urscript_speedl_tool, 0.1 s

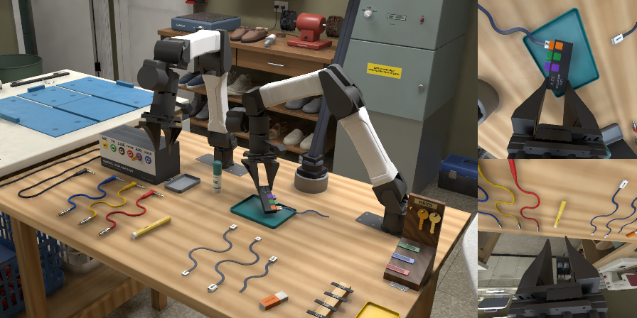R -182 537 1270, -13 93 -33, 97 4 -26, 28. L 85 667 1327, 4 97 -25, -97 -2 -25, 34. Camera 727, 1 40 92, 100 -2 0

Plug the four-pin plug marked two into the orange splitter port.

speedl(in_tool([0.000, 0.000, 0.000, 0.00, 0.00, 0.00]), a=5) # right
rq_move(160) # right
speedl(in_tool([0.010, 0.013, 0.047, -0.05, 0.13, 0.19]), a=5) # left
rq_move(146) # left
